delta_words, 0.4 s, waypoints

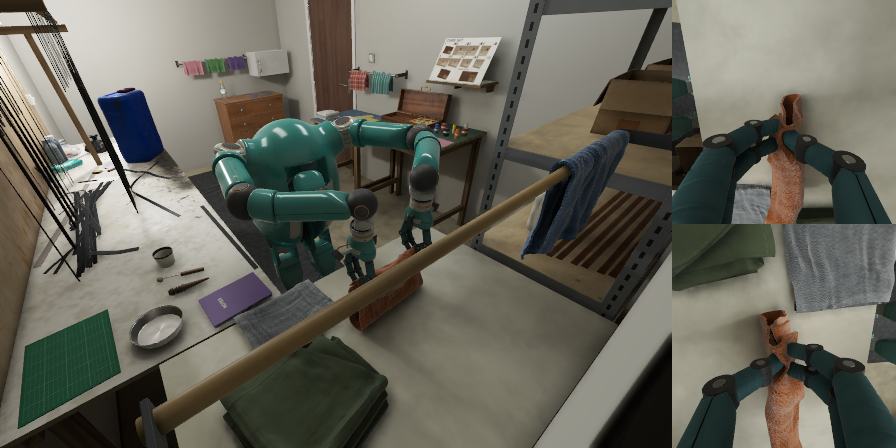R 37 574 606, -2 100 2, -58 -3 82, 1, tips 0 -8 143, 12 10 145, -12 9 145. L 212 574 733, -1 100 3, 58 3 -81, 2, tips 0 7 142, 12 -10 145, -12 -13 145. Base. Camera 1554, -3 54 84, 100 5 0

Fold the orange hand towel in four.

R left 20 down 20 away 30 tipaway 8 tipleft 6 close 1t500518490i500485494m500488494 L left 20 down 20 away 30 tipaway 8 tipleft 5 close 2t500485492i500515494m500516493 B501500500
